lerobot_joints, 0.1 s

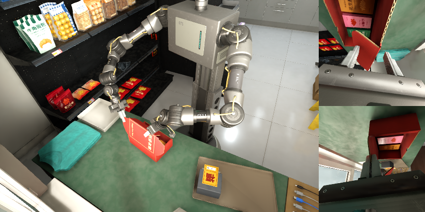R joints 62 31 -89 72 -40 10 28, 585 -122 182, 12 64 -76, -98 -7 -21, 2. L joints 51 31 -65 92 -58 -20 39, 546 98 219, 21 -52 -83, 98 7 20, 63. Torso joints 928. Base. Camera 930 678 1073, -45 -57 -69, -74 67 -6
{"right_j1.pos": 61.9, "right_j2.pos": 30.6, "right_j3.pos": -89.2, "right_j4.pos": 72.4, "right_j5.pos": -39.5, "right_j6.pos": 9.7, "right_j7.pos": 27.6, "right_grip.pos": 2, "left_j1.pos": 50.8, "left_j2.pos": 31.0, "left_j3.pos": -64.9, "left_j4.pos": 91.6, "left_j5.pos": -58.1, "left_j6.pos": -19.5, "left_j7.pos": 38.9, "left_grip.pos": 57, "t1.pos": 928.1, "forward.pos": 0.0, "left.pos": 0.0, "turn_left.pos": 0.0}

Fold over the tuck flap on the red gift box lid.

{"right_j1.pos": 61.9, "right_j2.pos": 30.5, "right_j3.pos": -89.3, "right_j4.pos": 72.3, "right_j5.pos": -39.4, "right_j6.pos": 9.7, "right_j7.pos": 27.4, "right_grip.pos": 0, "left_j1.pos": 50.7, "left_j2.pos": 30.8, "left_j3.pos": -65.0, "left_j4.pos": 90.6, "left_j5.pos": -57.6, "left_j6.pos": -19.2, "left_j7.pos": 38.0, "left_grip.pos": 23, "t1.pos": 928.0, "forward.pos": 0.0, "left.pos": 0.0, "turn_left.pos": 0.0}
